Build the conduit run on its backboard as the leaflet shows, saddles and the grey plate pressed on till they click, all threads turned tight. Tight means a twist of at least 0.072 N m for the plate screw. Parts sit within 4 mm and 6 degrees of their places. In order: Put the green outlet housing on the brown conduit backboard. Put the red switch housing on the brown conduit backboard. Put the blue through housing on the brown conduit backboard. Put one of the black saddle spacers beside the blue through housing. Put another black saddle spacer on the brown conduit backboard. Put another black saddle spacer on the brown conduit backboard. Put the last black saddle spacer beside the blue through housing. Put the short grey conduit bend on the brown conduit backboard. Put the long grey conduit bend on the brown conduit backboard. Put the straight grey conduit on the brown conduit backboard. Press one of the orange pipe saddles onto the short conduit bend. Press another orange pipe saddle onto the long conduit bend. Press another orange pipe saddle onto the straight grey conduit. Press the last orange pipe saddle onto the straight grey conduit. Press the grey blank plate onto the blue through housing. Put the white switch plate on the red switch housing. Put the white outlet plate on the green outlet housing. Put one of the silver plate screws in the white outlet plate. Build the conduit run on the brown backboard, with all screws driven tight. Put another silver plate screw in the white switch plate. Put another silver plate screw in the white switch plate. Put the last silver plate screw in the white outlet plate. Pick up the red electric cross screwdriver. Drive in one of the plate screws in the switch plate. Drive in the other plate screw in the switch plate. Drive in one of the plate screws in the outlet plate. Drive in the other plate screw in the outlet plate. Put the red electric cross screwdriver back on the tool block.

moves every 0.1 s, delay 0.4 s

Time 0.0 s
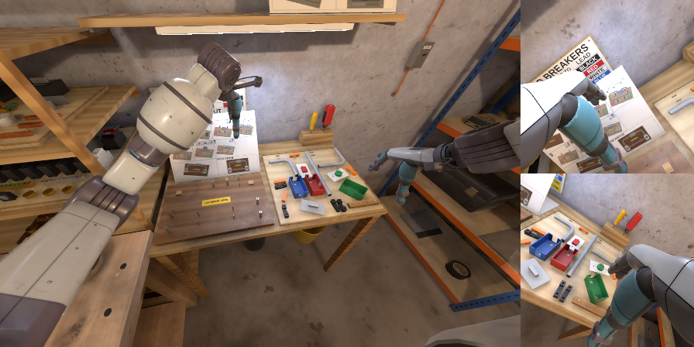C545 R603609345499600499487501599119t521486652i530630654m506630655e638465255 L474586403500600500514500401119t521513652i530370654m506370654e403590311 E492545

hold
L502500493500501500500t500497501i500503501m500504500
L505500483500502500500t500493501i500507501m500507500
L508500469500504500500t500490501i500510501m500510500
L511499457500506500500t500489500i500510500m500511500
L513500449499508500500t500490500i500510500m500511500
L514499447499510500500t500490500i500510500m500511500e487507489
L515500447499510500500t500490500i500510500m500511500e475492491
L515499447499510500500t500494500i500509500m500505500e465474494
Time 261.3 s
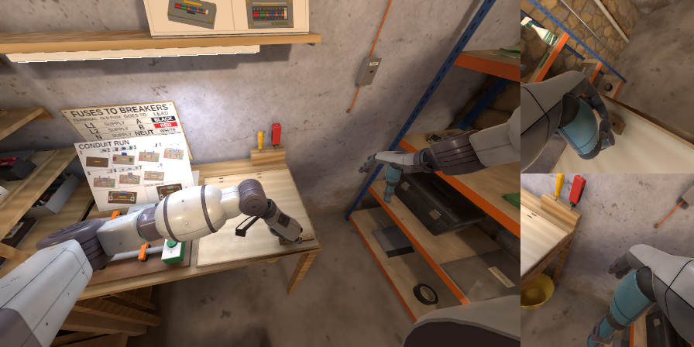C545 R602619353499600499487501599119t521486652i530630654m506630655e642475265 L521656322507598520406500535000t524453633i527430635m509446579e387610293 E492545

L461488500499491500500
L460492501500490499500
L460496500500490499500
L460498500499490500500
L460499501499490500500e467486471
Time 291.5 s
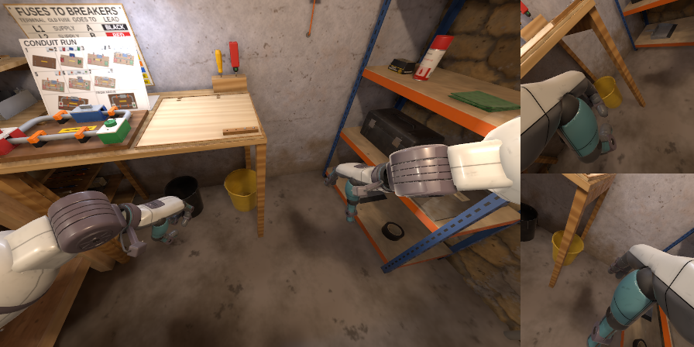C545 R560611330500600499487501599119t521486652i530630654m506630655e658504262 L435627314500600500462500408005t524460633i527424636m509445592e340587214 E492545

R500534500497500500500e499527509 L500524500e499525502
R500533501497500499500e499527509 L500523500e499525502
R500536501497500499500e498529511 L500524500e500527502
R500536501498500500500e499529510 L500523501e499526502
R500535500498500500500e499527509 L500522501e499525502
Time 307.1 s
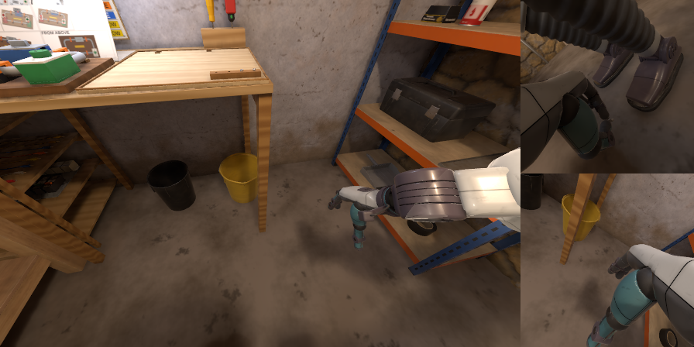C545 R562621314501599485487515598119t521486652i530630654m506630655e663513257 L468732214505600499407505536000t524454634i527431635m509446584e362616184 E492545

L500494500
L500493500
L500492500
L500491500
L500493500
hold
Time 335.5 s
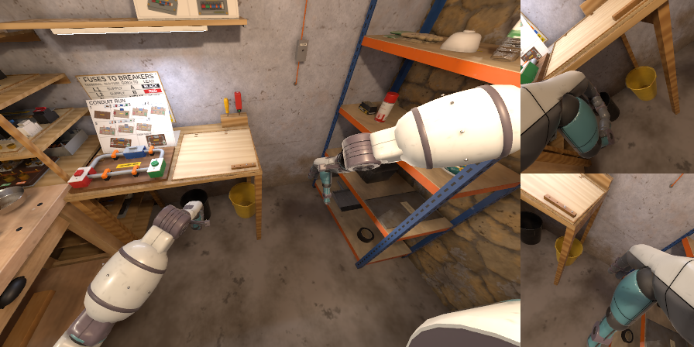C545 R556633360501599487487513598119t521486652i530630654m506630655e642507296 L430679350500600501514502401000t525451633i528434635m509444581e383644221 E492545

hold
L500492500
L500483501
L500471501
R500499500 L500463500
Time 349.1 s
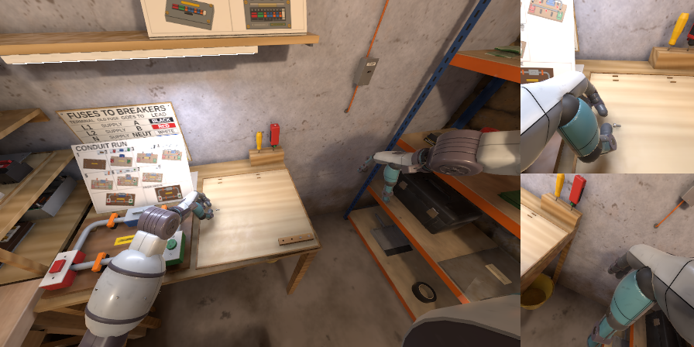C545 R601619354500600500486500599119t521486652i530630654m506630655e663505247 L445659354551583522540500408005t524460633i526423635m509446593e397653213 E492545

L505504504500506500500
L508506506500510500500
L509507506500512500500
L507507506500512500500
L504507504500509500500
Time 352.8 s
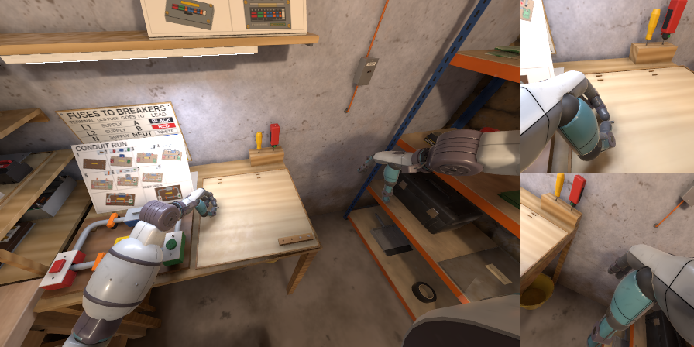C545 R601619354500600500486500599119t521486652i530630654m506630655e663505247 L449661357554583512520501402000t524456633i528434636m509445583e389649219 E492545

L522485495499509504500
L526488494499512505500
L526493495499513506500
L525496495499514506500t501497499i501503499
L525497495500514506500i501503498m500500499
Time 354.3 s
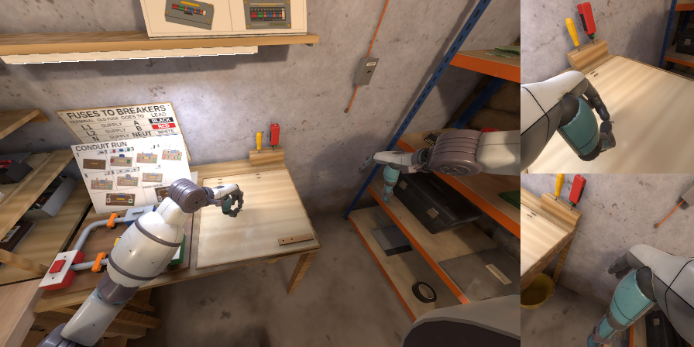C545 R601619354500600500486500599119t521486652i530630654m506630655e663505247 L477652349533594490470500405000t524456633i528434636m509445583e387643243 E492545

L526499493503513505500
L525500493504513505500
L526500493504514504500
L525500493503514504500
L525499493503513504500
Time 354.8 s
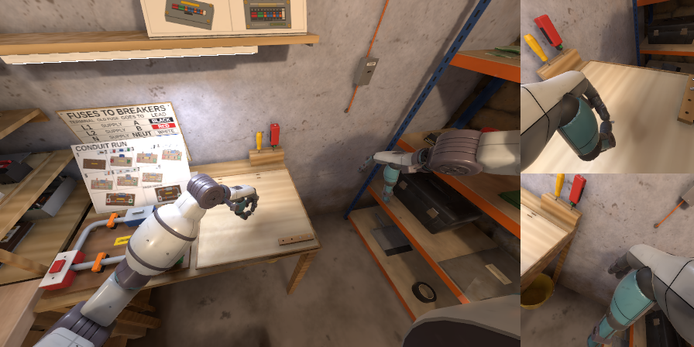C545 R601619354500600500486500599119t521486652i530630654m506630655e663505247 L489653346521597487448500414000t524456633i528434636m509445584e390642253 E492545

L525500493504513504500
L526501492505514504500
L525501492505514504500
L525500493505513503500
L525500493504513503500
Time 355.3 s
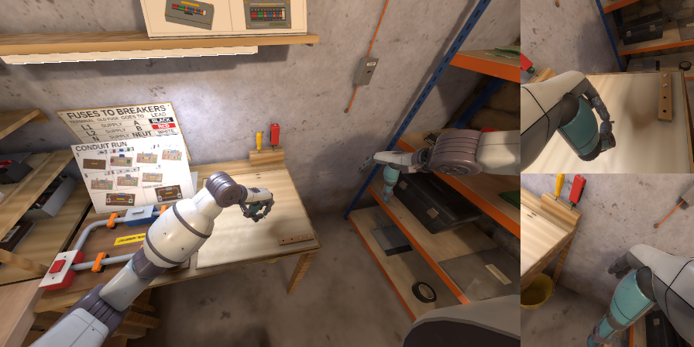C545 R601619354500600500486500599119t521486652i530630654m506630655e663505247 L502653342510599490430500429000t524456633i528434636m509445584e395640262 E492545

L525501492505513503500
L525501492505514503500
L524503492505514502500
L525502492505513502500
L525505491506513502500
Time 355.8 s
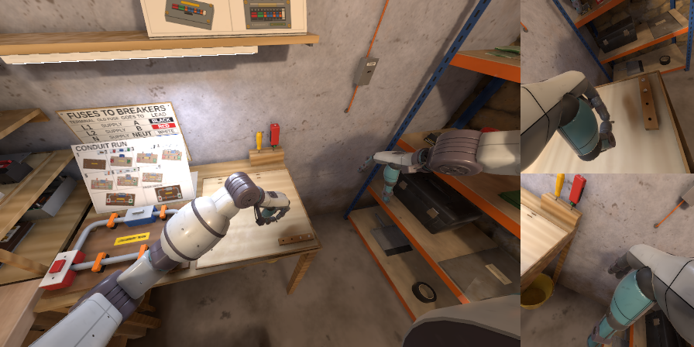C545 R601619354500600500486500599119t521486652i530630654m506630655e663505247 L514653339501600497415500448000t524456633i528434636m509445584e401639269 E492545

L524506492506513502500
L524510493505512501500
L524513492504511501500
L518516494503508500500
L511515497502505500500
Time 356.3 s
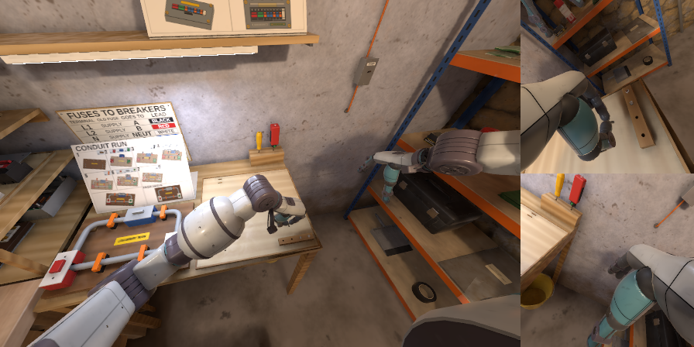C545 R601619354500600500486500599119t521486652i530630654m506630655e663505247 L527655335497600508405500469000t524456633i528434636m509445584e408638276 E492545

L504510499
hold
hold
hold
hold
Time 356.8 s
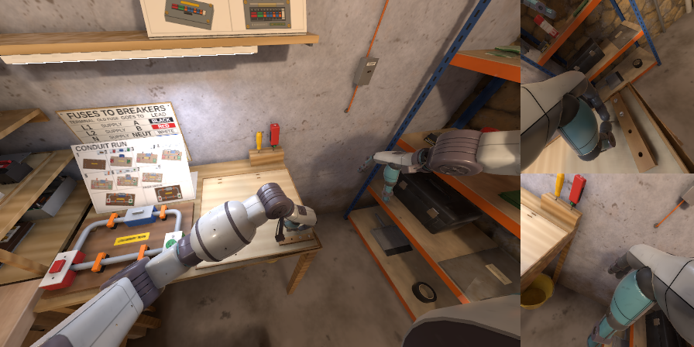C545 R601619354500600500486500599119t521486652i530630654m506630655e663505247 L535662333497599514401499483000t524456633i528434636m509445584e413638278 E492545

L500500498
L501500496
L501500495
L502500495
L501500495
L502500495
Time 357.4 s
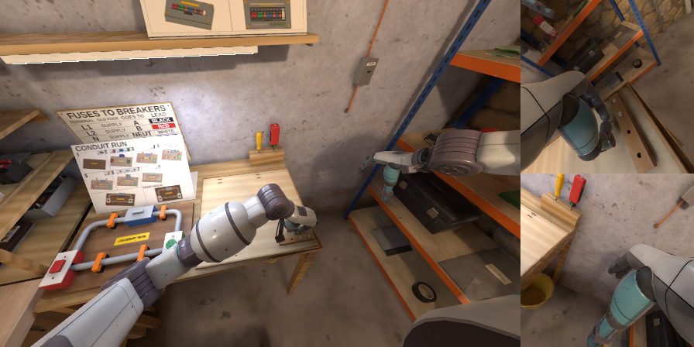C545 R601619354500600500486500599119t521486652i530630654m506630655e663505247 L536662332497599514401500483000t524456633i528434636m509445584e413639277 E492545

L501500497
hold
L499499503
L499499506
L499498508
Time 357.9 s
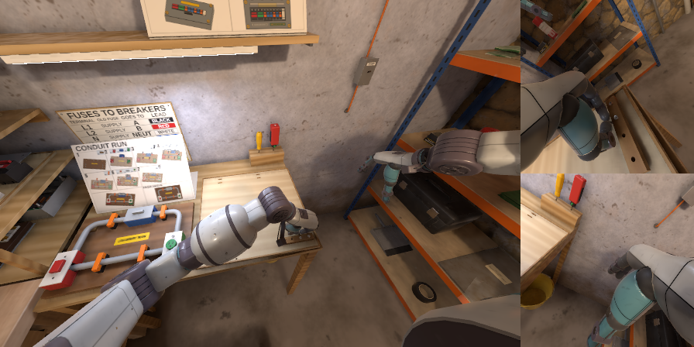C545 R601619354500600500486500599119t521486652i530630654m506630655e663505247 L536662330497599514401500483000t524456633i528434636m509445584e413639276 E492545

L499499507
L499499505
hold
hold
hold
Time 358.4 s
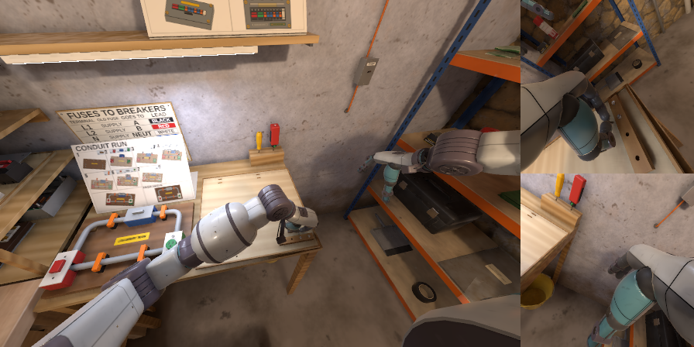C545 R601619354500600500486500599119t521486652i530630654m506630655e663505247 L536662332497599514401500483000t524456633i528434636m509445584e414639277 E492545

L500492499
L500483499
L499475500
L496473499501501500500
L487472497501502501500
L477473494502503501500
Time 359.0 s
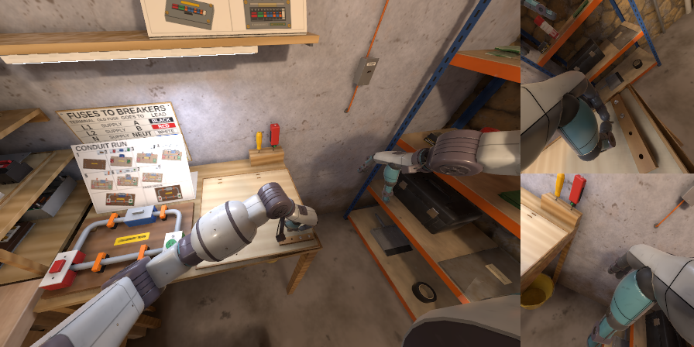C545 R601619354500600500486500599119t521486652i530630654m506630655e663505247 L536660332497599514401500483000t524456633i528434636m509445584e414638278 E492545

L468478493502504501500
L464484491503504501500
L461491490503505502500t501497498i500503498
L460495489503505502500t501496498m500500499
L460498490502505502500i501504498m500500498
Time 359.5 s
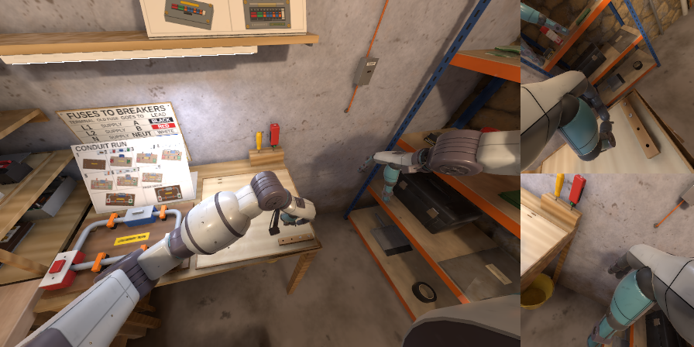C545 R601619354499600500486500599119t521486652i530630654m506630655e663505247 L529646331497599517401500486000t524456633i528434636m509445584e410634282 E492545

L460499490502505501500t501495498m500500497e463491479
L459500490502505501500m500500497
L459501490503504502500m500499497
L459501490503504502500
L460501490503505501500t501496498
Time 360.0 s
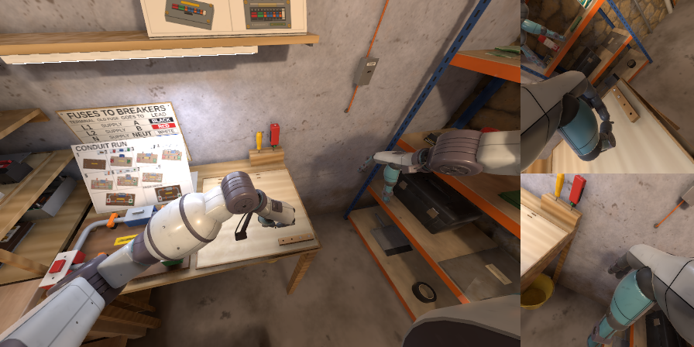C545 R601619354499600500486500599119t521486652i530630654m506630655e663505247 L510642326497597522400498494000t525456633i528434636m509445583e391629276 E492545

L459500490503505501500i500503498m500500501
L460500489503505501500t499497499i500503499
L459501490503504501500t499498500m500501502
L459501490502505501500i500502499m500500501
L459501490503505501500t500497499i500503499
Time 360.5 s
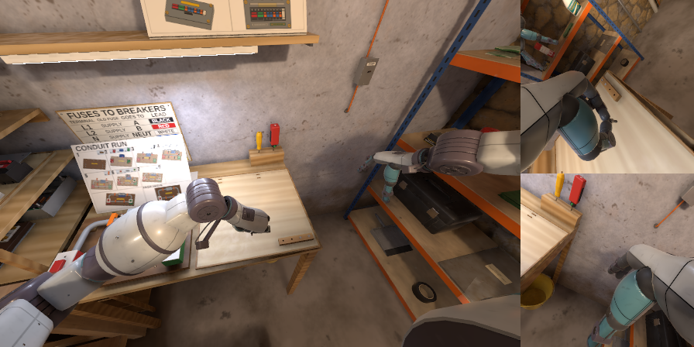C545 R601619354499600500486500599119t521486652i530630654m506630655e663505247 L489642321497596528400496503000t525454632i528436635m509444579e372622264 E492545

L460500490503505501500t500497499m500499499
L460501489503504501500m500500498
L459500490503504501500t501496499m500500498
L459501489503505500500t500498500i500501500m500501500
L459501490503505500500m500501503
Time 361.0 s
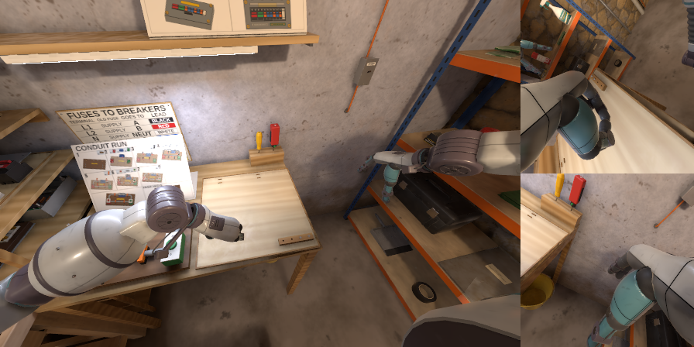C545 R601619354499600500486500599119t521486652i530630654m506630655e663505247 L469642316498594534401494511000t524453633i528436635m509445581e353610248 E492545

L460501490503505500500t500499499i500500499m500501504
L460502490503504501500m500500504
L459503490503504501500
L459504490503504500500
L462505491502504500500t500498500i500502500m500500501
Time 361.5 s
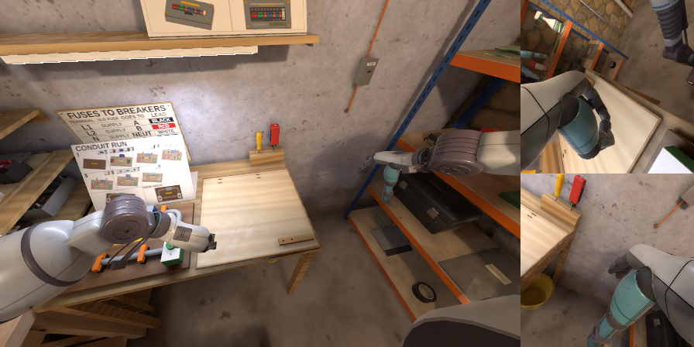C545 R601619354499600500486500599119t521486652i530630654m506630655e663505247 L449642311501592540402493518000t524453633i528436636m509445581e338591230 E492545

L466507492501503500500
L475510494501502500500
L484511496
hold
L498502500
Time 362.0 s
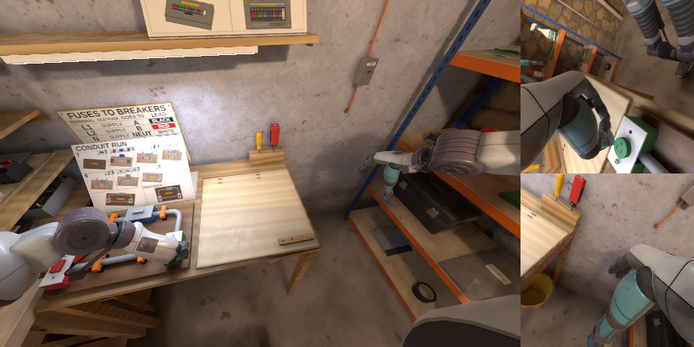C545 R601619354499600500486500599119t521486652i530630654m506630655e663505247 L429644307503590544404491525000t524452633i528435635m509445585e329569214 E492545

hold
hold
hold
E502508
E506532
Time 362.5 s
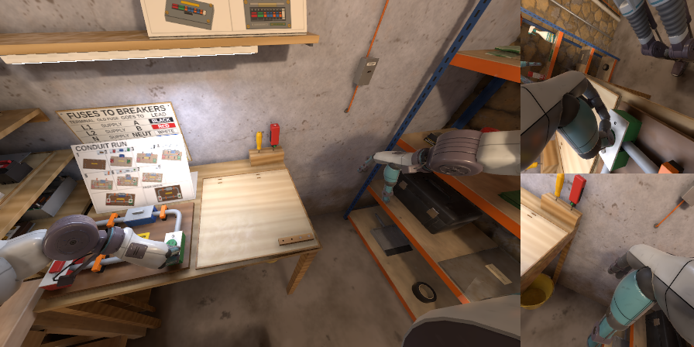C545 R601619354500600500486500599119t521486652i530630654m506630655e663505247 L423647305504589545404491526000t524452633i528436636m509445585e328562210 E492545

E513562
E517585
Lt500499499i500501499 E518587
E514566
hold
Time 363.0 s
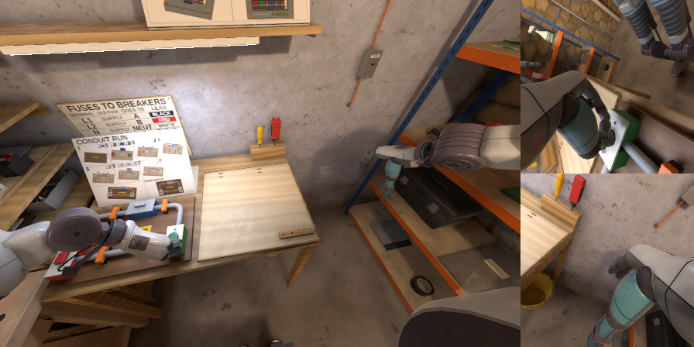C549 R603618353500600500487500599119t521486652i530630654m506630655e663504246 L424646307504589545404491527000t524452633i528436636m509445585e328561213 E493548

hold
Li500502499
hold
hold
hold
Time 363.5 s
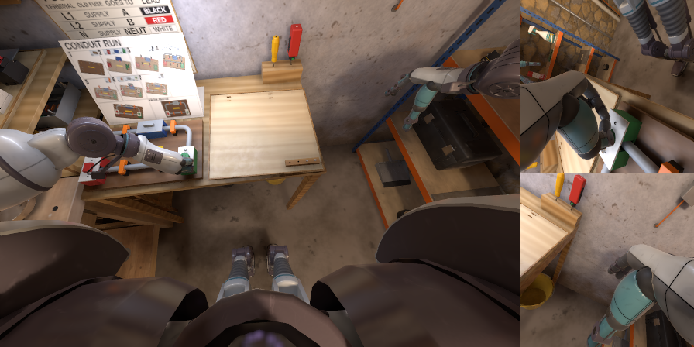C569 R611611351500600500494500600119t521486652i530630654m506630655e664497239 L430639317507589544406491534000t524452633i528435635m509445585e327554230 E497568

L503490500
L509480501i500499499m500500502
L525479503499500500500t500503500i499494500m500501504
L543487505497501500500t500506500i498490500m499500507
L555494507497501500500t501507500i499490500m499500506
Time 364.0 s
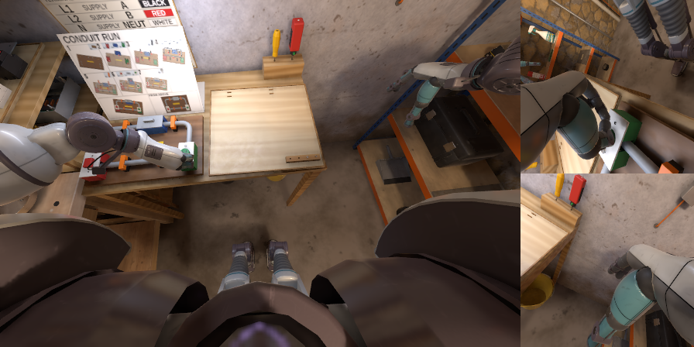C569 R611611350500600500494500600119t521486652i530630654m506630655e664497239 L430639317507589544406491534000t524453633i528436635m509445585e327554230 E497569

L557498509497501501500t500505500m500500503
L558502508496501500500m500500501
L558503507496501500500
L558504507496501500500
L558503507497501500500
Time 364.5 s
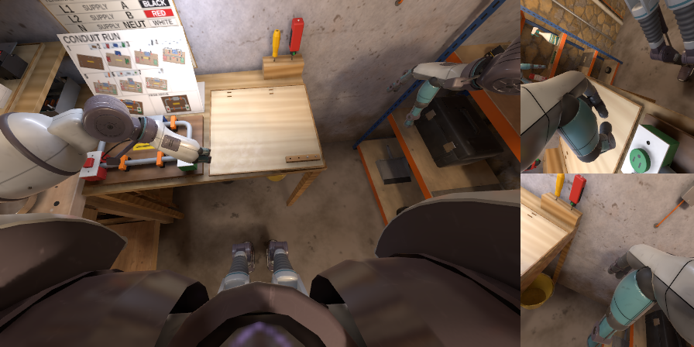C569 R611611351500600500494500600119t521486652i530630654m506630655e664497239 L448632319508591541407492535002t524458633i527425635m508446592e331569239 E497569

L558504507496501500500
L558504507496501500500
L558504507496502500500
L557504507497502500500
L557504507497501500500
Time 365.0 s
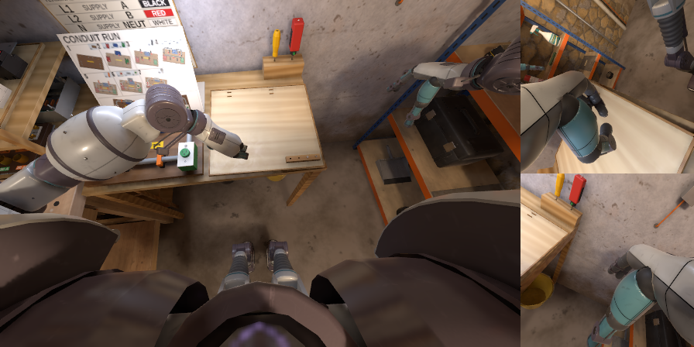C569 R611611351500600499494500600119t521486652i530630654m506630655e664497239 L477634323508593535407494537005t524460633i527424635m508446592e351598263 E497569

L557504507497501500500
L558504507497501500500
L558505507496501500500
L557506507496501500500
L556508507497501500500
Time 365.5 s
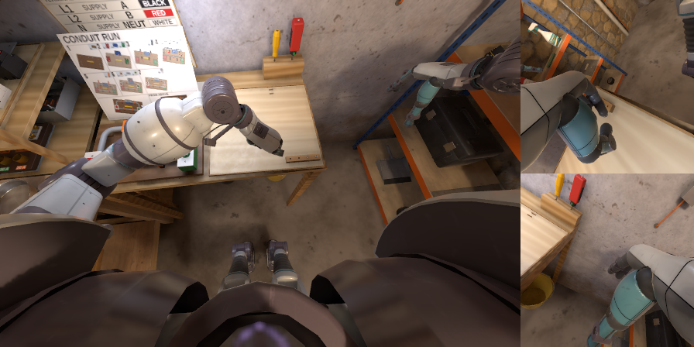C569 R611611350500600499494501600119t521486652i530630654m506630655e664497239 L506636326508596528408496540005t524460633i527424635m508446592e377613284 E497569

L554513506498501500500
L549518506498501499500
L534521504
L518520502
L505513501500500499500
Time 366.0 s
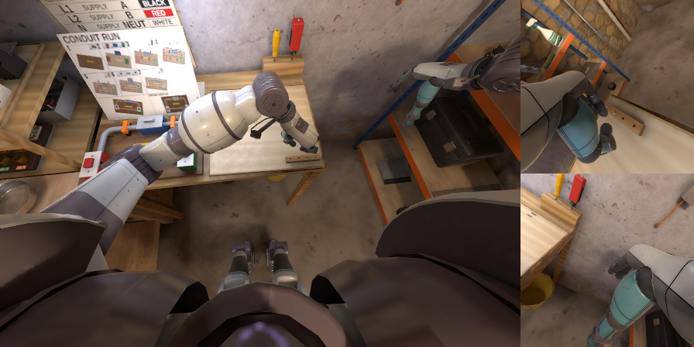C569 R611611350500600499494501600119t521486652i530630654m506630655e664497239 L535640330508597521409498542005t524460633i527424635m508446592e405619299 E497569

hold
L499500500
hold
hold
hold
